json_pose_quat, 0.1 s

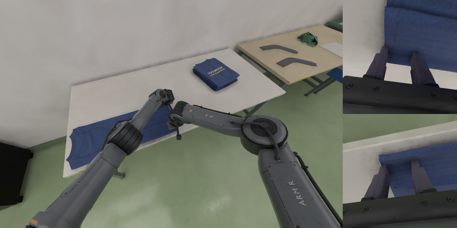R 570 29 820, 23 12 -97, -47 88 0, 43. L 750 116 822, 39 21 -90, -47 88 0, 44. Base. Head 6 57. Camera 229 7 1516, 54 5 -84, 10 -100 0
{"right": {"position": [0.570, 0.029, 0.820], "rotation": [0.126, -0.239, 0.962, 0.032], "gripper": 0.043}, "left": {"position": [0.750, 0.116, 0.822], "rotation": [0.218, -0.234, 0.946, 0.056], "gripper": 0.044}, "base": [0.000, 0.000, 0.000], "head": [0.100, 1.001]}

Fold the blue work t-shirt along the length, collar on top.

{"right": {"position": [0.570, 0.029, 0.816]}, "left": {"position": [0.750, 0.116, 0.820]}, "head": [0.098, 1.001]}
